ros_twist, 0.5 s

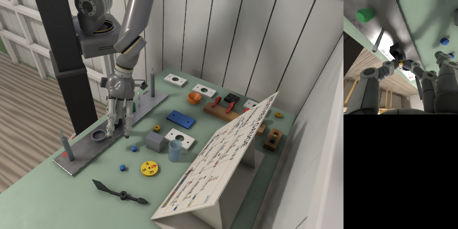R -14 -375 63, -35 -6 -93, -4 -100 8, 7, tips 0 -16 175, 30 96 176, 0 14 176, -30 95 176. Base. Camera -125 -1028 665, 36 64 -68, 89 -45 4

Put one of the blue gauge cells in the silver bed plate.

twist: {linear: {x: 0.000, y: -0.001, z: 0.007}, angular: {x: 0.00, y: 0.00, z: 0.00}}
gripper: {position: 0.015}
thumb: {thumb_x: 0.000, thumb_y: -0.043, thumb_z: 0.017}
index: {index_x: 0.000, index_y: 0.000, index_z: 0.000}
middle: {middle_x: 0.000, middle_y: 0.061, middle_z: 0.028}
ring: {ring_x: 0.000, ring_y: 0.000, ring_z: 0.000}
cmd_vel: {linear: {x: 0.000, y: 0.000}, angular: {z: 0.000}}
